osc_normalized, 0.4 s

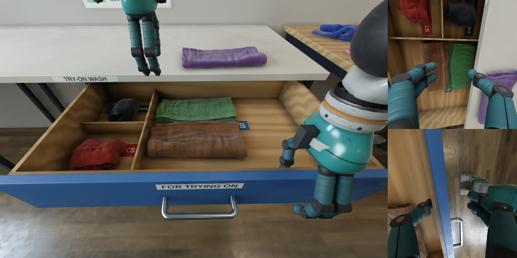R 310 -182 777, -13 1 -99, -99 0 13, 62, tips 0 -42 146, 12 37 146, -12 37 147. L 543 89 908, 15 0 -99, 99 -1 15, 59, tips 0 38 146, 12 -38 147, -12 -37 146. Base. Head 0 46. Camera 190 0 1048, 70 0 -72, 0 -100 0

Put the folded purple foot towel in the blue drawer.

[-0.079, -0.002, -0.002, 0.000, 0.000, 0.000, 0.34, 0.000, 0.015, -0.006, 0.000, 0.000, 0.000, 0.000, 0.000, 0.000, 0.000, 0.000, 0.000, 0.000, 0.000, 0.000, 0.07, 0.000, 0.000, 0.000, 0.000, 0.000, 0.000, 0.000, 0.000, 0.000, 0.000, 0.000, 0.000, 0.000, 0.000]
